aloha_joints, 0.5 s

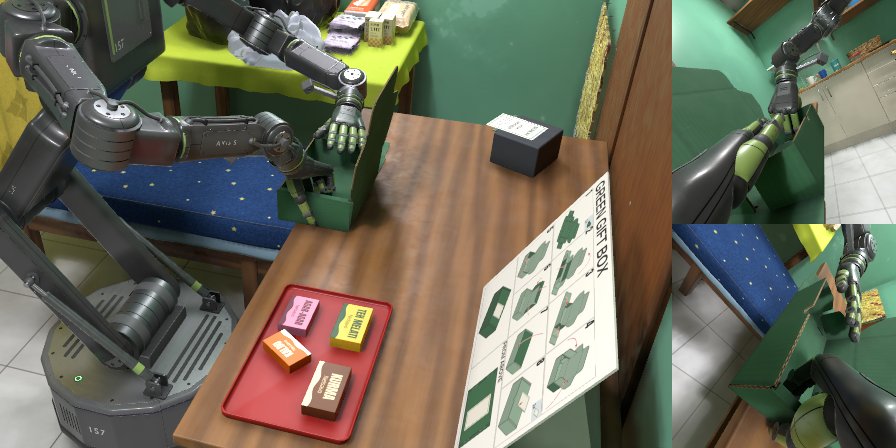R joints 76 40 -98 94 78 -41 -38, 518 -116 818, 33 -17 -93, 7 99 -15, 12, tips 13 28 125, 22 53 122, 6 57 124, -10 43 58, -22 41 53. L joints 40 37 -53 73 128 -55 -78, 494 86 820, -2 -60 -80, -26 78 -57, 30, tips 56 -104 74, 27 -144 97, 5 -154 102, -18 -145 97, -40 -124 84. Torso joints 407. Base. Camera 872 -1246 1615, -22 79 -57, 96 28 2
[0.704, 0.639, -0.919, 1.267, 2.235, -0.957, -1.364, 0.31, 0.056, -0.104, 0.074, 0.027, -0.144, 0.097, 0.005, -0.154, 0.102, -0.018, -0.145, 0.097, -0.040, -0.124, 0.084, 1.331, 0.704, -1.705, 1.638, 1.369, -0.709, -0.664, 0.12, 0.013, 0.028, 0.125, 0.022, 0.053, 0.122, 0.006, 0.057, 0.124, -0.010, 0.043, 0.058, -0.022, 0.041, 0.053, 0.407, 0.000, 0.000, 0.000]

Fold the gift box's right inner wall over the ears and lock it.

[0.702, 0.644, -0.919, 1.275, 2.234, -0.954, -1.362, 0.31, 0.056, -0.104, 0.074, 0.027, -0.144, 0.097, 0.005, -0.154, 0.102, -0.017, -0.144, 0.098, -0.040, -0.123, 0.085, 1.298, 0.789, -1.655, 1.677, 1.461, -0.635, -0.735, 0.01, 0.020, 0.076, 0.101, 0.020, 0.040, 0.117, 0.005, 0.041, 0.116, -0.010, 0.044, 0.057, -0.021, 0.042, 0.052, 0.407, 0.000, 0.000, 0.000]
